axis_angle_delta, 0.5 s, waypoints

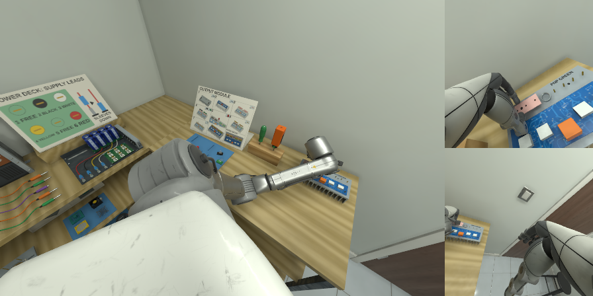R 560 -47 405, 0 0 -100, 100 0 0, 104, tips 9 -10 133, 25 112 135, 7 113 135, -11 113 131. L 723 292 62, 7 -4 -100, -90 -44 -5, 10, tips 17 -32 123, 18 -69 124, 7 -48 70, -11 -46 62. Base. Head 63 45. Camera 94 73 661, 32 63 -70, 89 -46 0

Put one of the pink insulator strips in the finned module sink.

right position: 0.0 0.0 0.0; rotation: 0.25 -0.97 -0.01 0.1
left position: 0.0 -0.1 -0.7; rotation: 0.04 1.00 0.00 0.7; gripper: 0.0; thumb: 0.1 -0.6 -0.2; index: 0.1 0.7 -0.3; middle: 0.0 0.0 0.0; ring: 0.0 0.1 0.1
base: 0.0 0.0 0.0
head: -0.7 0.0
